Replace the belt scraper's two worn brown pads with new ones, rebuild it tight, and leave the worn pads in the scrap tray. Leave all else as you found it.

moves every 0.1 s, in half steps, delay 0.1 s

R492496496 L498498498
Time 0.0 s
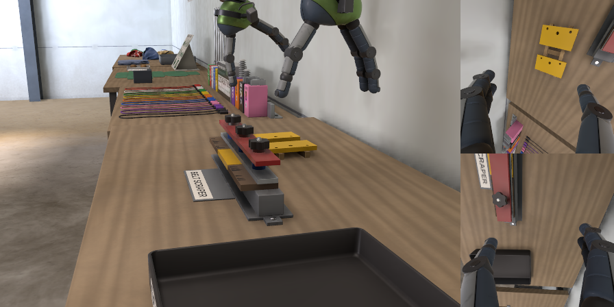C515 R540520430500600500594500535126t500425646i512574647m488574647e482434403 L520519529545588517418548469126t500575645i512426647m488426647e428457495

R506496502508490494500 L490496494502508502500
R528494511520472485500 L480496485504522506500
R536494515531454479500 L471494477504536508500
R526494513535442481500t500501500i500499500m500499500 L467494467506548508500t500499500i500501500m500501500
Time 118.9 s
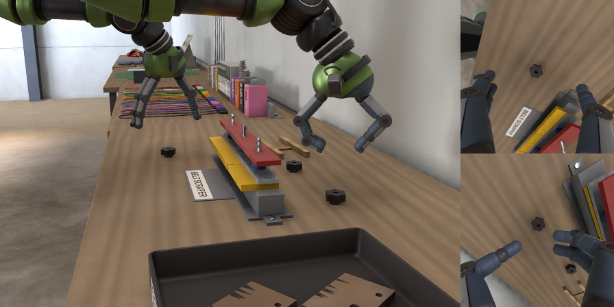C515 R546547436500600500404500527044t500469630i512530631m488530631e448476414 L470547512500600500582500557126t500574646i512427647m488427647e371477518

Rt500494505i500505505m500506505
Rt500480514i500519514m500519514
Rt500466516i500534516m500534516
Rt500466511i500537510m500537510
Rt500479504m500524503
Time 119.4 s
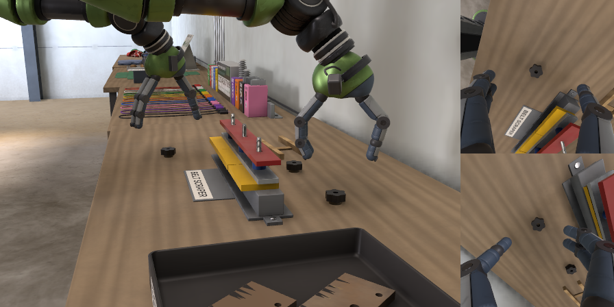C515 R546547436500600500404500527096t500443645i512556647m488556647e448476414 L470547512500600500582500557126t500575645i512426647m488426646e371477518

Rt500489499m500511499
Rt500494498i500503499m500503499
Rt500496499
Rt500503500i500496500m500496500 L498500500t500496500i500504500m500505500
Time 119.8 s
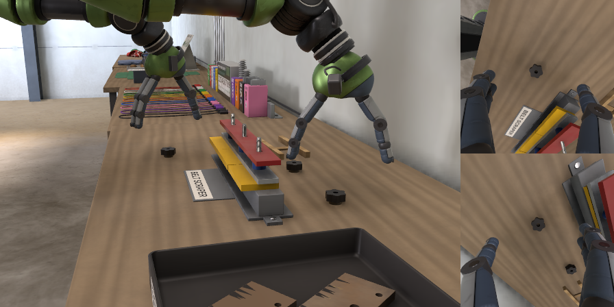C515 R546547436500600500404500527126t500426645i512573647m488573647e448476414 L470547512500600500582500557126t500575645i512426647m488426646e371477518

R498506498t500506500i500495500m500495500 L498506500t500495500i500505500
R498514498t500509500i500491500m500491500 L498514500t500492500i500508500m500509500
R498522498t500511500i500489500m500489500 L498522498t500489500i500511500m500512500
R498522500t500511500i500489500m500489500 L498524498t500489500i500511500m500512500
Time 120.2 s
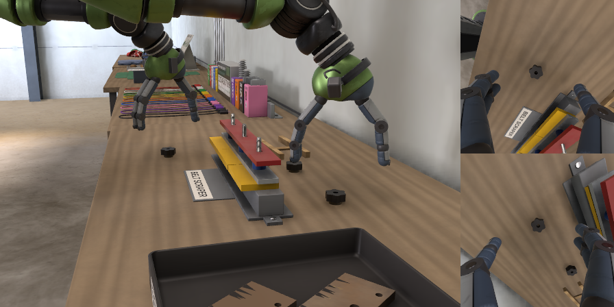C515 R546549435500600500404500527116t500433646i512566647m488566647e448476414 L469548512500600500582500557117t500568646i512434647m488434647e371477518

R498524500t500511500i500489500m500489500 L498524498t500489500i500511500m500511500
R498524500t500511500i500489500m500489500 L498524498500502500500t500489500i500511500m500511500
R496524501t500511500i500489500m500489500 L498524500t500489500i500511500m500512500
R498524500t500511500i500489500m500489500 L498526500t500489500i500511500m500512500
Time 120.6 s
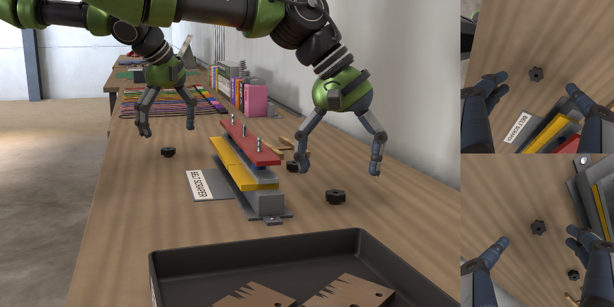C515 R546553436500600500404500527088t500447646i512552647m488552647e450476414 L469552512500600500583500556089t500554646i512448647m488449647e372477518

R498524500t500511500i500489500m500489500 L498524500t500489500i500511500m500512500
R498526498t500511500i500489500m500488500 L498526498t500489500i500511500m500512500
R498528500t500511500i500488500m500488500 L500528498t500489500i500511500m500512500
R498534500t500512500i500488500m500488500 L498534498t500488500i500512500m500511500
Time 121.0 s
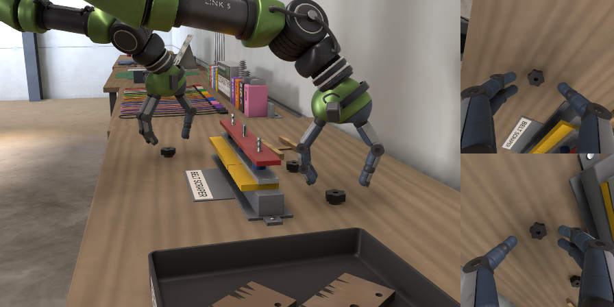C515 R546557436500600500404500527062t500460646i512539647m488539647e451475414 L469557512500600500583500556062t500541646i512460647m488463647e373477518

R498536500t500504499i500497499m500497499 L500536500t500494500i500506500m500505500
R498536498t500511497i500491498m500491498 L498536500t500492500i500508500m500508500
R498526498t500507500i500493500m500493500 L498526500t500487500i500513500m500512500
Rt500511501i500489501m500489501 L498516498t500496499i500503499m500502499
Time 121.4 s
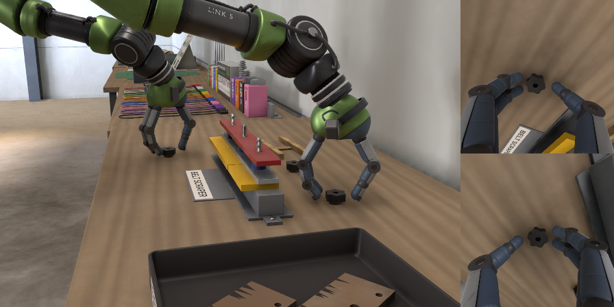C515 R546564436500600500404500527041t500471644i512529646m488529646e453474415 L470563512500600500583500556042t500530646i512470647m488472647e375478517

Rt500501500i500498500m500499500 Lt500488496i500510497m500509497
Rt500513496i500489497m500489497 Lt500495500i500505500m500504500
Rt500523490i500481494m500481494 Lt500489497i500509498m500508498
Rt500526489i500478493m500479493 Lt500482493i500514496m500515496
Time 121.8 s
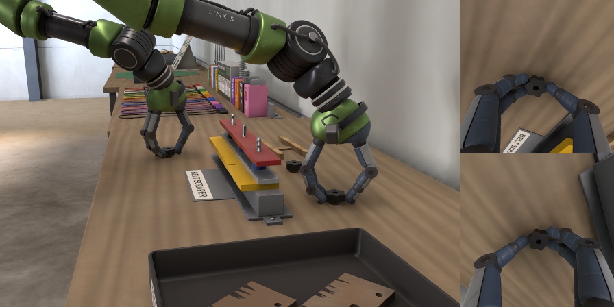C515 R546565436500600500404500527025t500480644i512522645m488521645e454474416 L470565512500600500583500556026t500522645i512478646m488479646e376478517

L498500500t500475488i500519492m500520492
R498500500m500481493 Lt500478490i500518493m500519493
Rt500522490 Li500519493
Lm500520493
R498498500 L498496500
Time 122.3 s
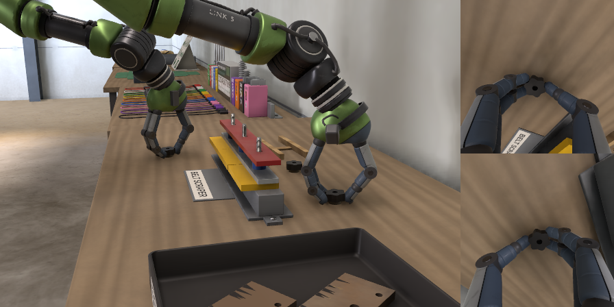C515 R546565436500600500404500527022t500481643i512521646m488520646e454474416 L470565512500600500583500556023t500519644i512479646m488479646e376478517

R498486500 L498484500
R498470500 L498468500
R498442500 L498438498
R498416498 L498412498
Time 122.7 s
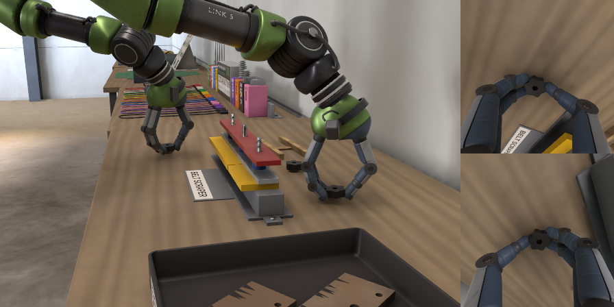C515 R546562436500600500404500527022t500481643i512521646m488520646e453474415 L470561512500600500583500556023t500519644i512479646m488479646e375478517

R496394499 L500386498
R494380499500498500500 L505376495
R478380501500492500500 L526378486500498500500
R458388503500482500500 L550390472500494500500
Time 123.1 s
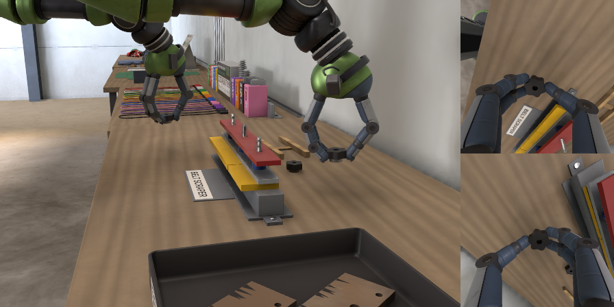C515 R546544436501600500404500527022t500481643i512521646m488520646e448476413 L470543512500600500583500556023t500519644i512479646m488479646e371477518

R430416503498472500500 L578420457500492500500t500480492
R412444504500464500500 L599452446500488500500
R399474504500458502500 L612480440500488500500
R397492504500456502500 L616494437500486500500m500519493
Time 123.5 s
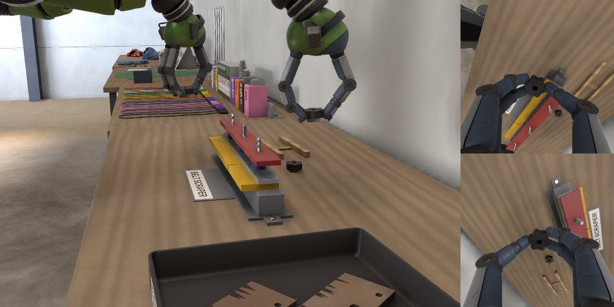C515 R534531437501600500401501511022t500481643i512521646m488520646e437479410 L484530505500600500580500560023t500519644i512479646m488480646e383480517

R402506506500458502500 L610504440500488500500
R410516506500464500500 L599512446500488500500
R436526504500474500500 L569524463
R462532502 L539532478
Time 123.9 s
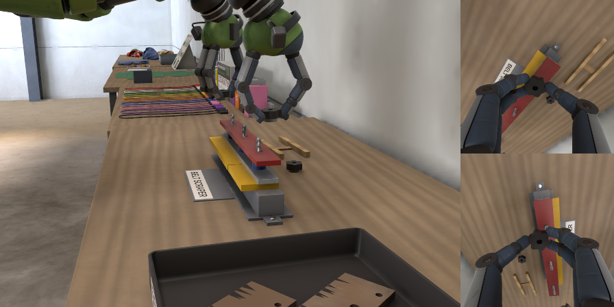C515 R518532437501600500401500487022t500481643i512521646m488520646e421481405 L502531495500600500575500566023t500519644i512479646m488480646e405481511

R484524501500494500500 L513526492
hold
hold
R498500500t500521491i500479492
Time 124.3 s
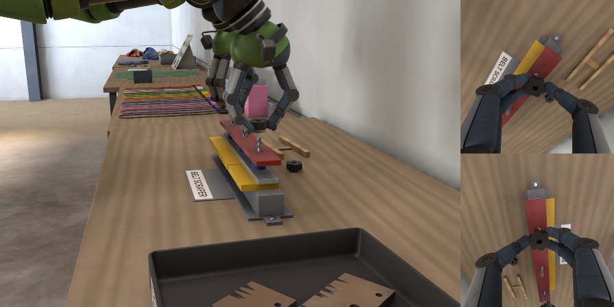C515 R515535438501600500402501482022t500481643i512521646m488520646e417481403 L506535493500600500575500567023t500519644i512479646m488480646e411481509

hold
L498500500
R500502500 L498504500
R498506502 L500508500
R498510502 L500510500
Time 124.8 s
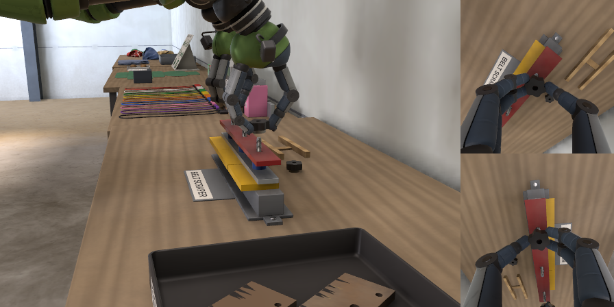C515 R515536438501600500402501482022t500481643i512521646m488520646e417481403 L505535493500600500575500567023t500519644i512479646m488480646e410481509

R498512500 L500510500t500481492i500518493
R498514500 L498512500
R498512500 L498512500
R498512500 L496514501
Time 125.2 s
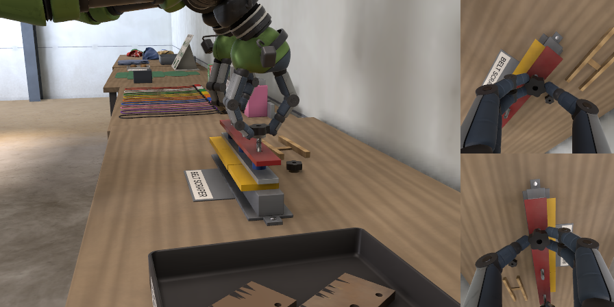C515 R515538438500600500402500482022t500481643i512521646m488520646e417481403 L506538493500600500575500567023t500519644i512479646m488480646e411481509

R498512500 L496516501
R498496500 L498498500t500479492i500518494m500520493
hold
hold
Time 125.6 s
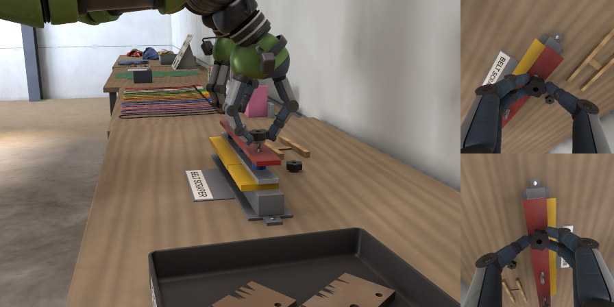C515 R515540438501600500402501482022t500481643i512521646m488520646e417481403 L506538493500600500575500567023t500520644i512480645m488480646e411481509

hold
R498498500
hold
L496496501
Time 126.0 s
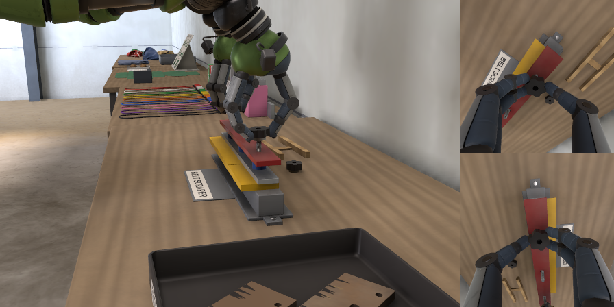C515 R515539438501600500402501482022t500481643i512521646m488520646e417481403 L506538493500600500575500567023t500519644i512480646m488480646e411481509

L496488501t500481492i500517494m500518493
L496482501
L498484500
L498490500t500481493i500516495
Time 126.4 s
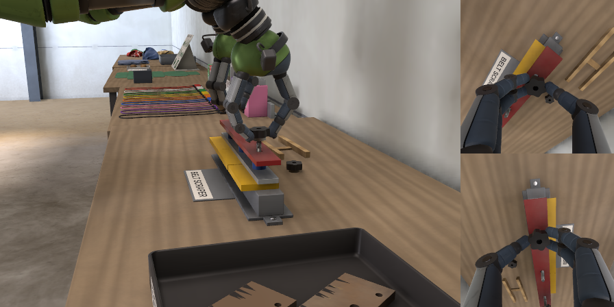C515 R515539438500600500402500482022t500481643i512521646m488520646e417481403 L506536493500600500575500567023t500520644i512480646m488480646e411481509

hold
hold
Lt500482493m500517494
R498500500 L498500500
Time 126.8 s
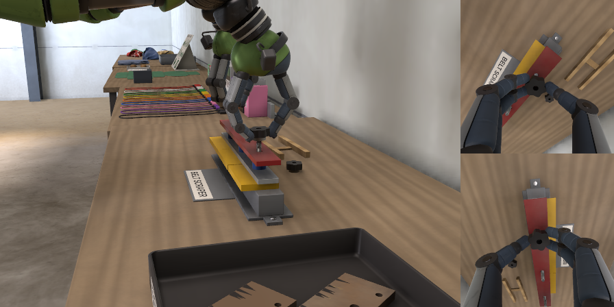C515 R515539438501600500402501482022t500481643i512521646m488520646e417481403 L506535493500600500575500567023t500520644i512480646m488480646e411481509

R498504500 L498504500
R498508500 L498508498t500483493i500515495m500516494
R498510500 L498512498
R498510500 L498512498
R498510500 L498512500
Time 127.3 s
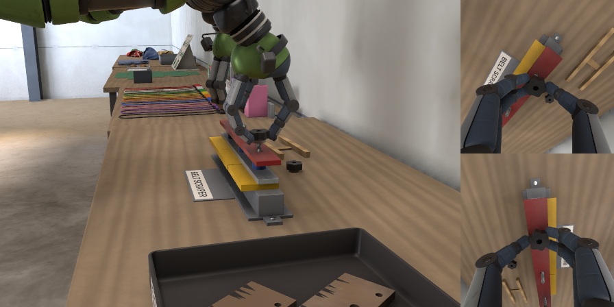C515 R515540438501600500402501482022t500481643i512521646m488520646e417481403 L506536493500600500575500567023t500520644i512480646m488480646e411481509

R498510500 L498512500
R498510500 L498514500
R498498500 L498498500
Lt500482493m500517493
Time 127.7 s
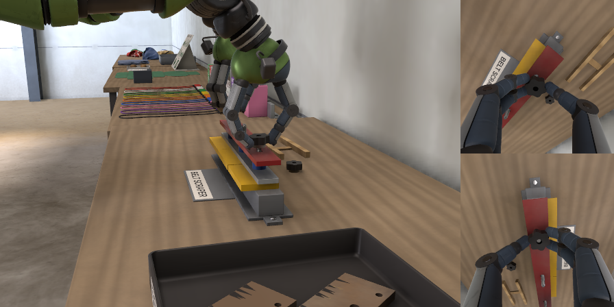C515 R515542438501600500402501482022t500481643i512521646m488520646e417481403 L506538493500600500575500567023t500520644i512480646m488480646e411481509

hold
hold
hold
L496500501
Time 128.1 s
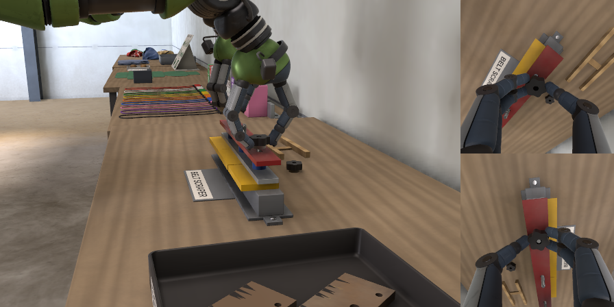C515 R515542438500600500402500482022t500480644i512520646m488520645e417481403 L506538493500600500575500567023t500520644i512480646m488480646e411481509

Lt500480492i500516494m500518493
R498502500 L498502500
R498504500t500521492i500480492 L498508500
R498506500 L498512500
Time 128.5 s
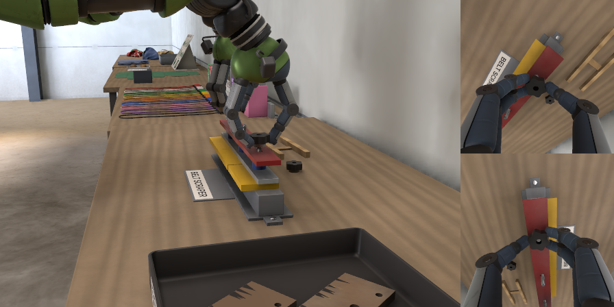C515 R515541438501600500402501482022t500480644i512520646m488520645e417481403 L506538493500600500575500567023t500520644i512480646m488480646e411481509

R498506500 L496516501
R498496500t500520492i500481492m500483494 L498498500
hold
L498498502
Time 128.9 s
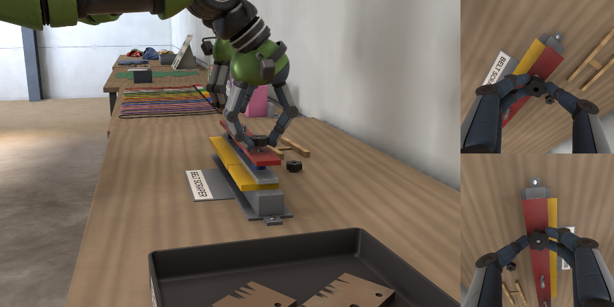C515 R515542438501600500402501482023t500480644i512520646m488519645e417481403 L506538493500600500575500567023t500520644i512480645m488481645e411481509

hold
R498498500
hold
L496496501t500478491i500517494m500519492
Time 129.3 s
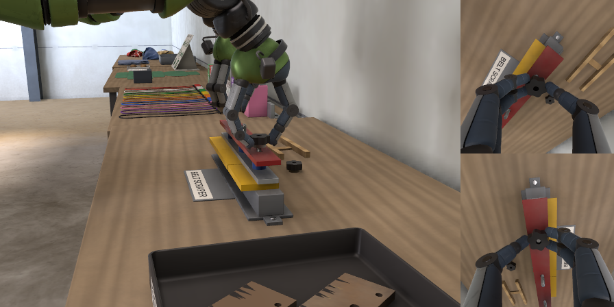C515 R515541438501600500402500482023t500480644i512520646m488519645e417481403 L506538493500600500575500567023t500520644i512480645m488481645e411481509

L496486501
L496480501
hold
hold
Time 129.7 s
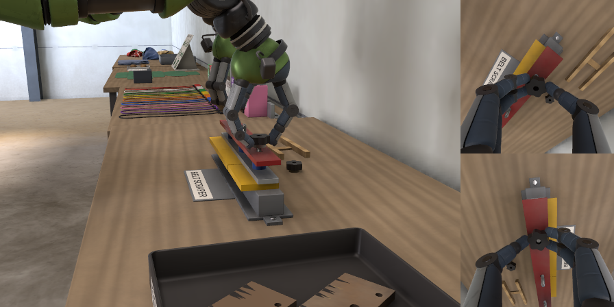C515 R515542438501600500402500482023t500480644i512520646m488519645e417481403 L506536493500600500575500567023t500520644i512480645m488481645e411481509

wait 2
R498500500 L500500500
R498504500 L498504500
R498506500 L498508500
L498512500
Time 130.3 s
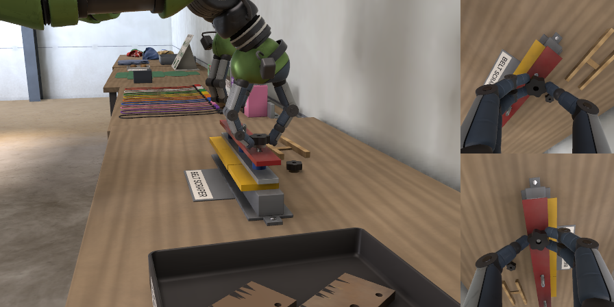C515 R515542438501600500402500482023t500480644i512520646m488519645e417481403 L506536493500600500575500567023t500520644i512480645m488481645e411481509

L498512500
R498502500 L498512500
L498512500
L498512500
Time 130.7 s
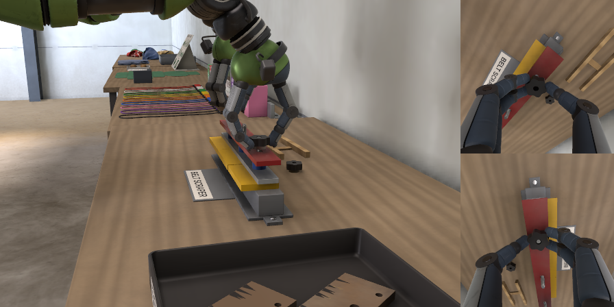C515 R515542438501600500402501482023t500480644i512520645m488519645e417481403 L505538493500600500575500567023t500520644i512480645m488481645e411481509

L498512500
L498512500
L498514500
L498514500
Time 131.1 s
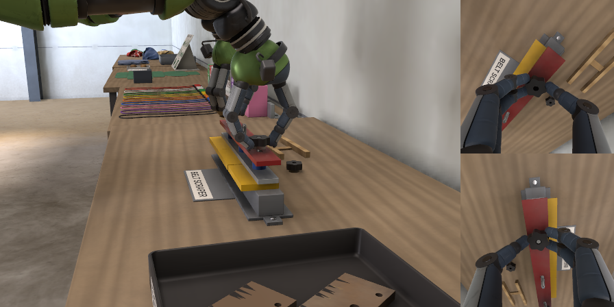C515 R515542438501600500402501482023t500480644i512520645m488519645e417481403 L505540493500600500575500567023t500520644i512480645m488481645e411481509

L498510500
hold
L500502500
hold
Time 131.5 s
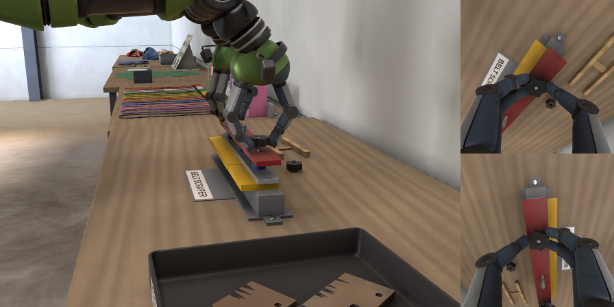C515 R515542438500600500402500482023t500480644i512520645m488519645e417481403 L505542493500600500575500567023t500520644i512480645m488481645e411481509

hold
R498502500500516500500 L500500500500522500500
R498502500500528500500t500516494i500486495m500488496 L500500500500544500500
R498502502500528500500t500505499i500495499m500496499 L500500500500564500500
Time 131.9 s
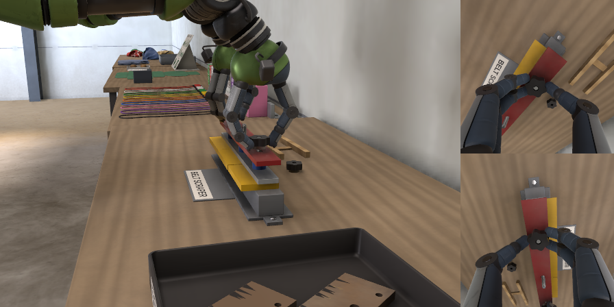C515 R515542438500600500401500486023t500480644i512520645m488519645e418481403 L505542493500600500578500562023t500520644i512480645m488481645e411481509

R496502503t500499500i500501500m500501500 L498500500500566498500t500483494i500514496m500515495
R494502503t500498500i500502500m500502500 L498500500500548498500t500494498i500505499m500505499
R492502503t500497500i500503500m500503500 L496500501t500501500i500499500m500499500
R487500506t500497500i500504500m500504500 L494500501t500502500i500498500m500498500
